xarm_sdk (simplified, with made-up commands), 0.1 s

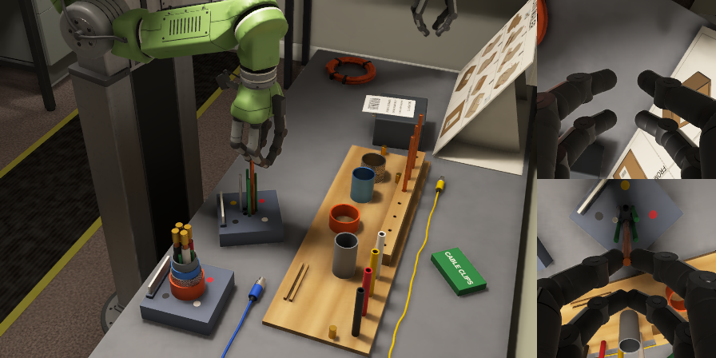R 322 -150 977, 0 0 -100, 9 100 0, 2, tips 18 -8 146, 18 10 147, -18 5 146, -18 -5 146. L 354 575 957, 0 -1 -100, 82 58 0, 15, tips 18 16 147, 18 -15 147, -18 -15 147, -18 15 147. Base. Camera 841 -904 1626, -44 66 -61, 83 55 0
right.set_servo_cartesian([322.1, -149.8, 977.0, 179.9, 0.1, 174.8])
right.set_gripper_position(13)
right.move_thumb(18.5, -8.2, 146.4)
right.move_index(18.4, 9.7, 146.6)
right.move_middle(-18.4, 5.5, 145.9)
right.move_ring(-18.4, -4.8, 145.8)
left.set_servo_cartesian([354.2, 575.0, 957.4, -179.8, 0.5, 125.2])
left.set_gripper_position(101)
left.move_thumb(18.4, 15.5, 146.6)
left.move_index(18.4, -15.4, 146.8)
left.move_middle(-18.4, -15.4, 146.8)
left.move_ring(-18.4, 15.4, 146.8)
base.move(0.0, 0.0, 0.0)

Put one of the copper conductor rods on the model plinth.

right.set_servo_cartesian([321.6, -149.8, 969.6, 179.8, 0.1, 174.8])
right.set_gripper_position(0)
right.move_thumb(18.4, 6.6, 138.3)
right.move_index(18.4, -14.3, 133.7)
right.move_middle(-18.4, -15.8, 134.2)
right.move_ring(-18.4, 15.3, 134.2)
left.set_servo_cartesian([354.2, 575.0, 957.3, -179.8, 0.5, 125.2])
left.set_gripper_position(103)
left.move_thumb(18.4, 16.2, 145.9)
left.move_index(18.4, -15.7, 146.9)
left.move_middle(-18.4, -15.7, 146.9)
left.move_ring(-18.4, 15.7, 146.9)
base.move(-0.1, -0.1, 0.0)
